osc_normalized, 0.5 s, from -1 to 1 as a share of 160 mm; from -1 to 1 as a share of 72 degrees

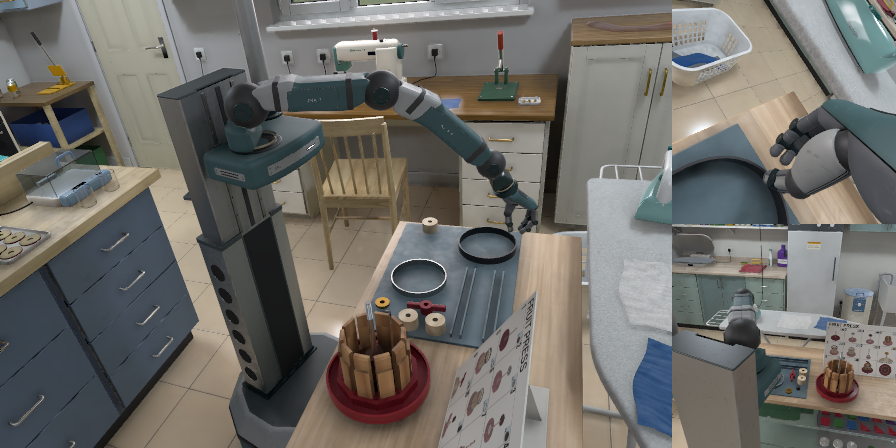R 626 399 848, -12 -10 -99, 81 57 -15, 15, tips 15 32 125, 24 62 125, 7 62 125. Base. Camera 1039 -834 1699, -57 63 -53, 79 59 -14

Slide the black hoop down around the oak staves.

[-0.005, -0.001, -0.228, 0.000, 0.000, 0.000, 0.68, 0.000, 0.000, 0.000, 0.000, 0.000, 0.000, 0.000, 0.000, 0.000, 0.000, 0.000, 0.000]
